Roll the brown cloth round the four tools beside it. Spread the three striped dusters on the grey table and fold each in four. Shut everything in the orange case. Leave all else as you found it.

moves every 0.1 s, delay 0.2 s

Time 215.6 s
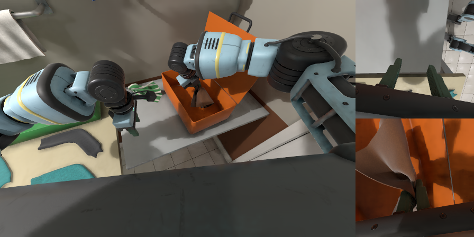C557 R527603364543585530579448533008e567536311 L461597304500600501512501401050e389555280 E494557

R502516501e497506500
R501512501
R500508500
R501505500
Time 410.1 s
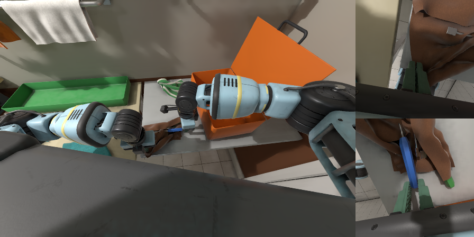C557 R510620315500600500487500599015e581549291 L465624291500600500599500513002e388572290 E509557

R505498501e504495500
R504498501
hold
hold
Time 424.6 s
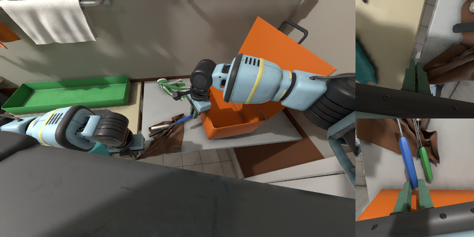C557 R518610324495600499464499593015e587544290 L455623287499600500599501512002e380569284 E509557

R489500483499514505500
R489503483500513505500
R488503484500513505500
R487504484500514505500
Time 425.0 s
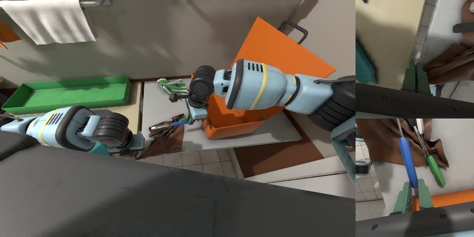C557 R513610317487599499484499599015e590545289 L455623287499600500599501512002e380569284 E509557

R487505484500514505500
R488505484500514506500
R488504484500513506500
R488504484501513505500e501505499
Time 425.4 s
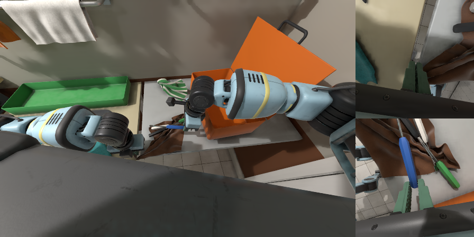C557 R507612310480598502506499600015e591548288 L455623287499600500599501513002e380569284 E509557

R488505485501513505500e500505499
R489506486500512505500 L500500500
R490507487500510504500
R493509489500507502500
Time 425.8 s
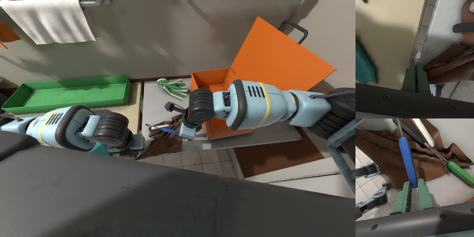C557 R502614303473596507525500597015e592551287 L456623287499600500599501513002e380569284 E509557

R495512491500504501500
R496514492
R497513494
R498512495
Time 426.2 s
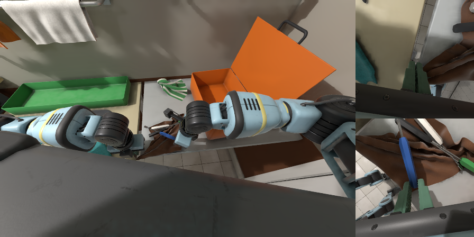C557 R500619299472596509531500595015e591556287 L456623287499600500599501512002e380569284 E509557

R499509496
R499506497
hold
hold
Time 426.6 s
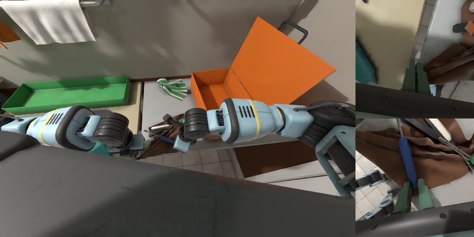C557 R499623297472596509531500595015e590559286 L456623287499600500599501512002e380569284 E509557

hold
R500501500
R500502500
R500504500
R500504500
R500503500
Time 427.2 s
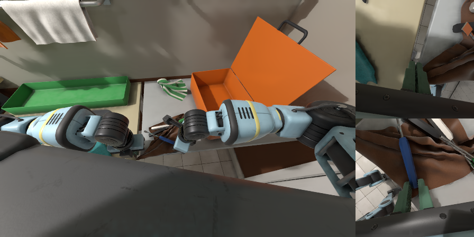C557 R499624297472596509531500595015e590559286 L456623287499600500599501512002e380569284 E509557

R500503500
R500503500
R500503500
R500504500
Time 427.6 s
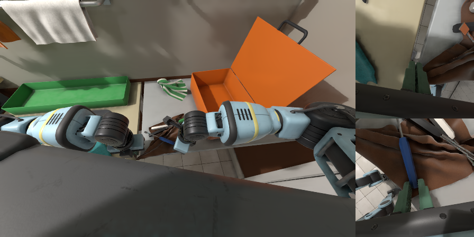C557 R499625297472596509531500595015e590560286 L456623287499600500599501513002e380569284 E509557

R500504500
R501500500
hold
hold
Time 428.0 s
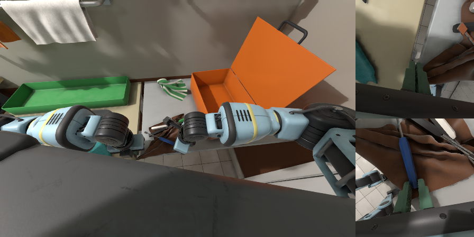C557 R499626297472595509531500595015e590560286 L456623287499600500599501513002e380569284 E509557

R500500500
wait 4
L501500500
R501501500 L503501501500500499500
L504501501
R504501500 L506501501
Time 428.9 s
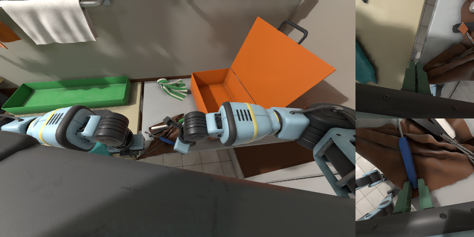C557 R499626297472596509531500595015e590560286 L456623287499600500599501512002e380569284 E509557

R508501500 L508502502
R511501500 L510502503
R513501500 L510502503
R513501499 L511502502
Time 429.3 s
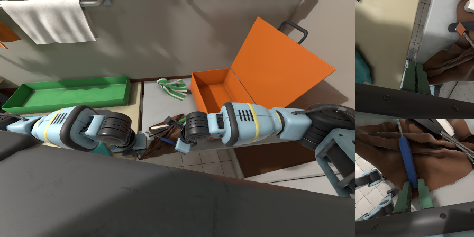C557 R501626297472596509531500595015e593560285 L459623288500600500599500513002e383571286 E509557

R513501500 L511502502
R512501500 L511502503
R512501500 L511502503500499499500
R513501500 L511502502
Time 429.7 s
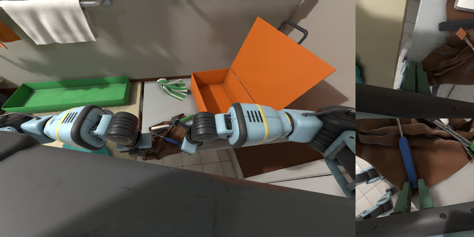C557 R507626297472596509531500595015e597560282 L463624289499600500599501513002e388573288 E509557

R513501500 L510502502
R510501500 L508502502
R507501500 L506501502
hold
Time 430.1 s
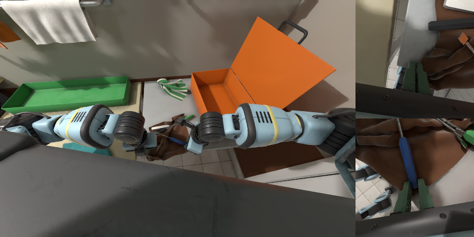C557 R512626297472595509531500595015e602559280 L468625290500600500599500513002e391575290 E509557

hold
hold
hold
hold
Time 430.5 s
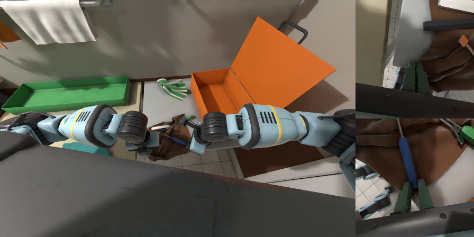C557 R513626297472595509531500595015e603559280 L469625291500600500599500513002e392576291 E509557

L498500496
L497499491
L495498486
L494498482500501501510
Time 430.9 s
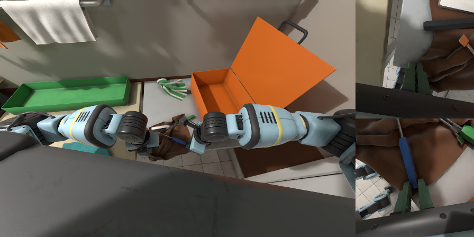C557 R513626297472595509531500595015e603559280 L468625289500600500599500513002e391576290 E509557

L494498482500501501505
L495499484500500500508
L497499491
L499499496500500500514
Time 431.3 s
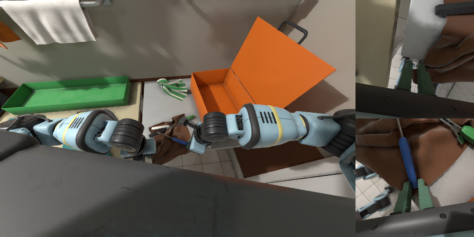C557 R513626297472595509531500595015e603559280 L466624282500600500599500513005e390577288 E509557

L500499499
L500497501500500500506
L499489506e500491506
L497482510
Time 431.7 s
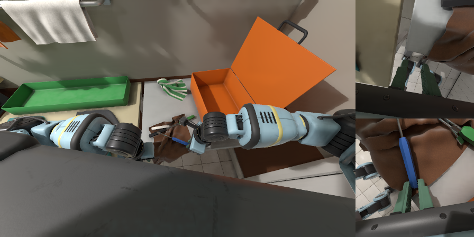C557 R513626297472596509531500595015e603559280 L465624280500600500599500513032e390577288 E509557

L497477514500501500500
L497476516500503500500
L497481518500507501500
L498488518499512501500
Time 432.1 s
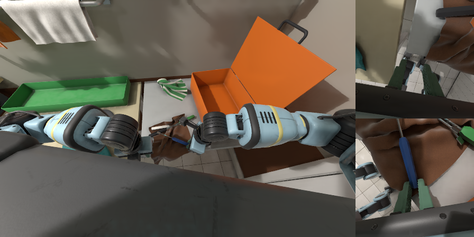C557 R513626296472596509531500595015e603559280 L464616285500600500599500512032e388570291 E509557

L499494519499516500500
L499496519500518500500
L499497519500518500500
L500497519500519500500
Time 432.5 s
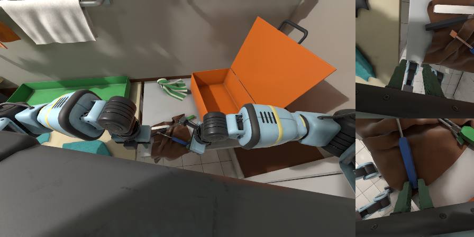C557 R513626297472596509531500595015e603559280 L464611293500600500600500492032e388566293 E509557

L500497519500518500500
L500498519501518500500
L500499517501518500500
L500500516500519500500e501492503
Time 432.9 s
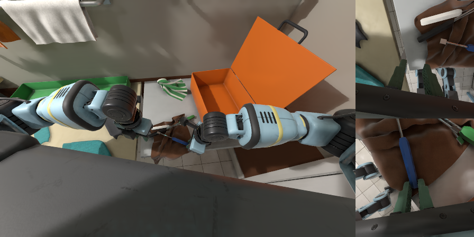C557 R513626297472596509531500595015e603559280 L463610301500600500594500465032e388563294 E509557

L500501515500519500500
L500502515500518500500
L501504514500518500500
L501503514500519500500
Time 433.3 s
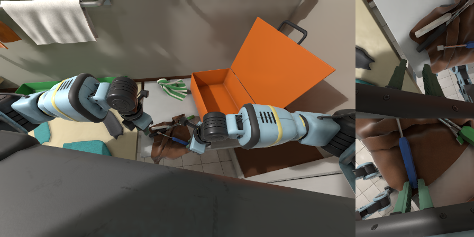C557 R513626297472596509531500595015e603559280 L463610308500600500580500441032e388561295 E509557

L501503514500519500500
L501503514500518500500
L500503514500518500500
L500502513501517500500
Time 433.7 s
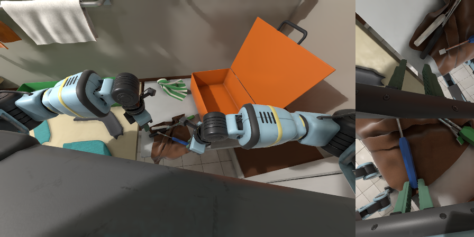C557 R513626297472596509531500595015e603559280 L464612315500600500561500421032e390561297 E509557

L500502510501514500500
L501502507500509500500
L501501504500505500500
hold
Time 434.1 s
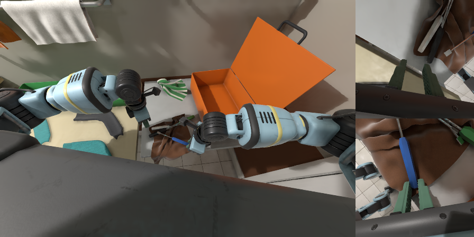C557 R513626297472596509531500595015e603559280 L464613319500600500541500409032e391560297 E509557

hold
L500503500500502500500
L500507500500505500500
L501513500500509500500
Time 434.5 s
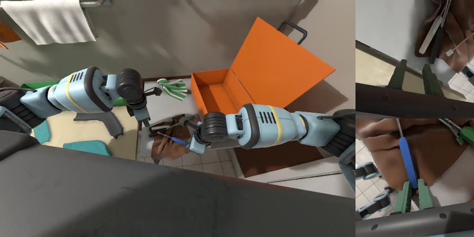C557 R513626297472596509531500595015e603559280 L464613320500600500538500408032e391560297 E509557

L501516500500512500497
L501517499500513500500
L501516499500511500500
L500514500500507500500
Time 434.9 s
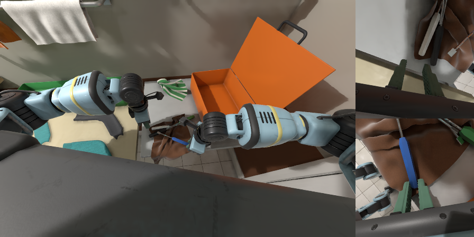C557 R513626297472596509531500595015e603559280 L464619320500600500524500403029e391563297 E509557

L500512500
L500510500
L501509500500500500500e501501501
L501507500
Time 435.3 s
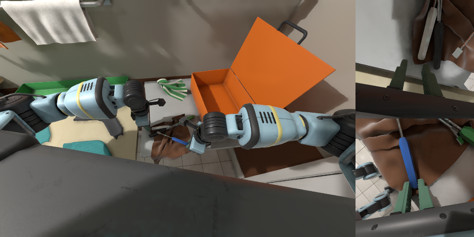C557 R513626297472596509531500595015e603559280 L464624320500600500516500401029e392565296 E509557

L500505500
L500503500
hold
hold
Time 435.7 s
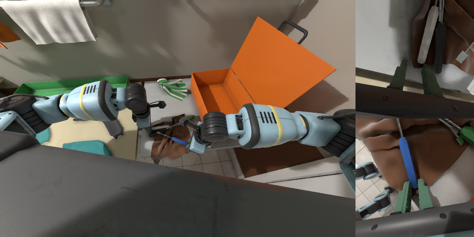C557 R513626297472596509531500595015e603559280 L464627320500600500516500401029e392565296 E509557

hold
L500501500
hold
L500502500
L500502501
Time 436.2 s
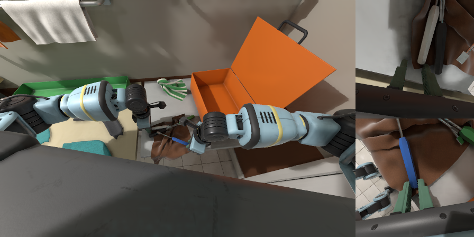C557 R513626297472596509531500595015e603559280 L465627320500600500516500401029e392565296 E509557

L500503500
L500503500
L500503500500500500496
L500503499
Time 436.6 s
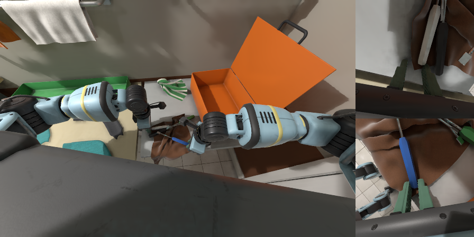C557 R513626297472596509531500595015e603559280 L464628320500600500516500401029e392565296 E509557

L500502499500500500494
L500502499
L500502499500500500493
L500502498
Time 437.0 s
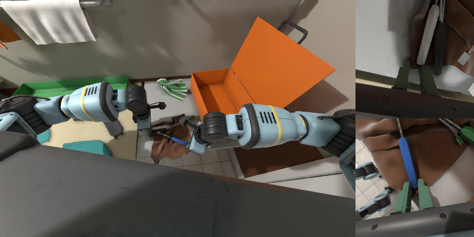C557 R513626297472596509531500595015e603559280 L465628319500600500515500401020e392565296 E509557

L500502498500500500496
hold
L500503499500500501496
L500503498
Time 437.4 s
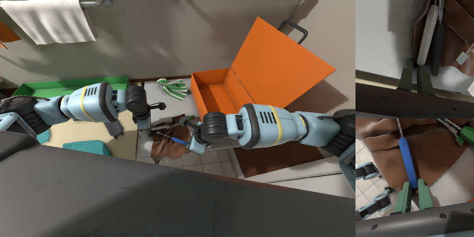C557 R513626297472596509531500595015e603559280 L465628319500600500515500401010e392566296 E509557

L500502498
L500502498
L500503498500500500495
hold
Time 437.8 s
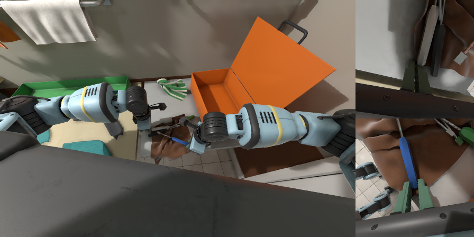C557 R513626297472596509531500595015e603559280 L465628318500600500515500401004e392566296 E509557

hold
hold
hold
L499500501
L498499501
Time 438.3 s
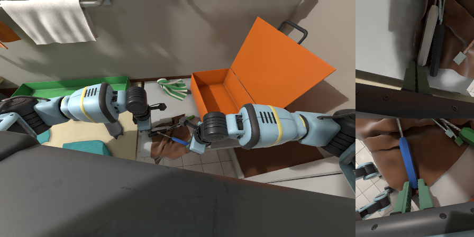C557 R513626297472596509531500595015e603559280 L465628318500600501516501401002e392566296 E509557

L498497503
L498495506
L497496510
L496498513
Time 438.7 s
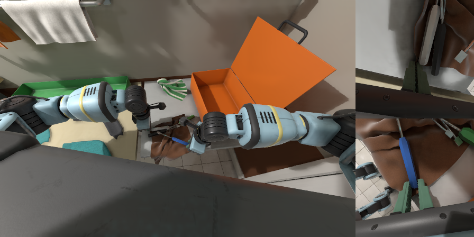C557 R513626297472596509531500595015e603559280 L464627319500600500515500401002e392565296 E509557

L496499514
L496500514
L496500514
L496500515
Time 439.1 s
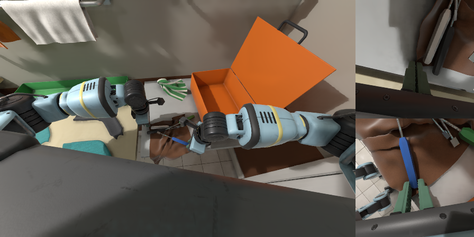C557 R513626297472596509531500595015e603559280 L462626325500600500515500401002e392564297 E509557

L496500516
L497500515
L497500515
L496500515
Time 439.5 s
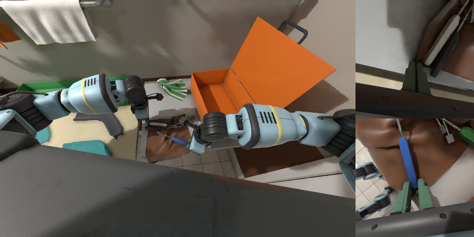C557 R513626297472596509531500595015e603559280 L461626332500600500515500401002e393563298 E509557

L497500512
L498500508
hold
L499500501
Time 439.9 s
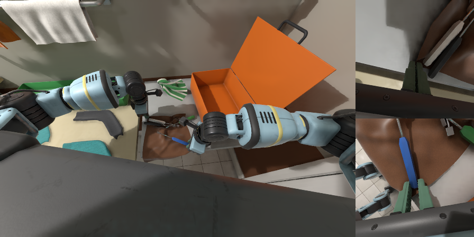C557 R513626297472596509531500595015e603559280 L460626337500600500515500401002e394563298 E509557

hold
hold
L500501500
hold
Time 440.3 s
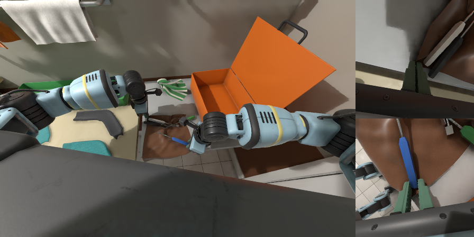C557 R513626297472596509531500595015e603559280 L459626337500600500515500401002e394563298 E509557

hold
hold
hold
hold
